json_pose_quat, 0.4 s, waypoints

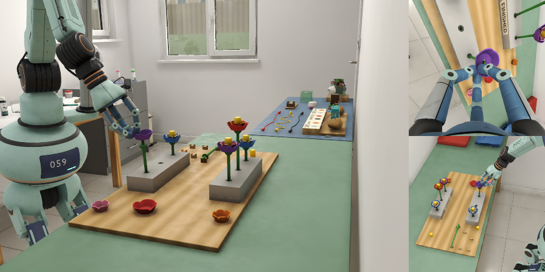R 486 -3 169, 39 33 -86, 89 -39 25, 1, tips 0 -7 147, 8 5 147, -7 5 147. Base. Camera 1316 -598 406, -67 70 -25, 73 68 -3
{"arm": {"position": [0.486, -0.003, 0.169], "rotation": [0.025, -0.792, -0.552, -0.261], "gripper": 0.001, "thumb": [0.000, -0.007, 0.147], "index": [0.008, 0.005, 0.147], "middle": [-0.007, 0.005, 0.147]}, "base": [0.000, 0.000, 0.000]}

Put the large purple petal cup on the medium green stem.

{"arm": {"position": [0.487, 0.000, 0.155], "rotation": [0.025, -0.791, -0.552, -0.261], "gripper": 0.000, "thumb": [0.000, -0.004, 0.145], "index": [0.004, 0.001, 0.145], "middle": [-0.004, 0.003, 0.146]}}
